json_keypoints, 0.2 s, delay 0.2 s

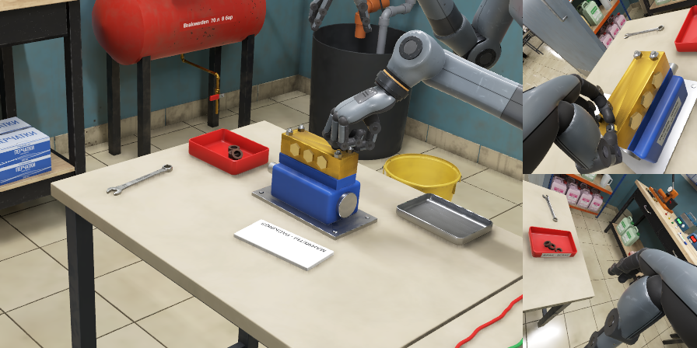R 479 -174 263, 0 0 -100, 100 0 0, 96, tips 17 -13 122, 29 106 123, 6 107 125, -18 107 121. L 477 259 143, 0 -2 -100, -97 -24 1, 4, tips 17 -31 108, 25 -58 109, 6 -44 75, -13 -40 66. Base. Camera 634 1745 787, 0 -90 -43, -100 -3 5
{"right": {"points": [479.4, -174.3, 383.3, 421.3, -174.3, 263.3, 537.3, -174.3, 263.3], "thumb": [16.9, -12.7, 121.9], "index": [29.1, 106.0, 123.5], "middle": [5.6, 107.0, 124.6], "ring": [-18.0, 106.8, 121.1]}, "left": {"points": [477.3, 260.7, 262.6, 465.6, 256.0, 142.6, 488.6, 261.6, 142.5], "thumb": [17.2, -30.5, 108.0], "index": [24.9, -57.6, 109.3], "middle": [5.6, -43.6, 74.9], "ring": [-13.1, -40.1, 66.3]}, "base": [0.0, 0.0, 0.000]}

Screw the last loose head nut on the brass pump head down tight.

{"right": {"points": [480.0, -174.5, 382.9, 421.9, -174.5, 262.9, 537.9, -174.5, 262.9]}, "left": {"points": [479.1, 258.7, 261.2, 468.3, 258.8, 141.3, 488.2, 257.5, 141.1], "thumb": [18.4, -35.7, 105.5], "index": [24.8, -52.5, 106.3], "middle": [5.6, -43.6, 72.3], "ring": [-13.1, -40.1, 64.8]}, "base": [-0.1, 0.1, 0.000]}
